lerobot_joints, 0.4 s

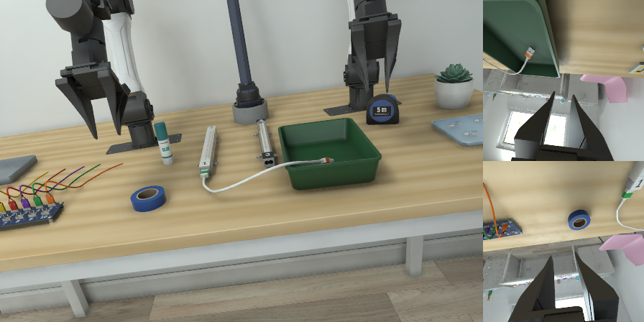R joints 1 -21 123 41 90 0, 349 -292 135, 59 2 -81, -3 100 0, 39. L joints 17 -26 133 25 91 -2, 355 211 133, 72 -21 -66, 32 95 4, 30. Camera 1000 -76 317, -91 3 -40, 9 99 -15
{"right_j1.pos": 1.4, "right_j2.pos": -20.6, "right_j3.pos": 123.1, "right_j4.pos": 41.2, "right_j5.pos": 89.8, "right_j6.pos": -0.4, "right_grip.pos": 52, "left_j1.pos": 17.4, "left_j2.pos": -26.3, "left_j3.pos": 133.2, "left_j4.pos": 24.7, "left_j5.pos": 90.6, "left_j6.pos": -2.4, "left_grip.pos": 40}

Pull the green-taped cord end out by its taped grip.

{"right_j1.pos": 27.4, "right_j2.pos": -27.3, "right_j3.pos": 132.1, "right_j4.pos": 32.1, "right_j5.pos": 112.9, "right_j6.pos": 22.4, "right_grip.pos": 40, "left_j1.pos": 17.4, "left_j2.pos": -26.3, "left_j3.pos": 133.2, "left_j4.pos": 24.7, "left_j5.pos": 90.6, "left_j6.pos": -2.4, "left_grip.pos": 40}
